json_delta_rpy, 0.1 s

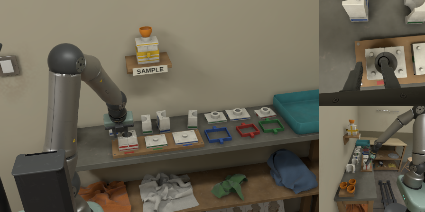R 424 -190 84, 41 0 -91, 1 -100 0, 33. Base. Camera -901 -216 936, 87 -9 -49, -14 -99 -6

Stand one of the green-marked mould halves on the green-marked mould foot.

{"arm": {"position": {"x": 1.9, "y": -6.1, "z": 6.6}}}
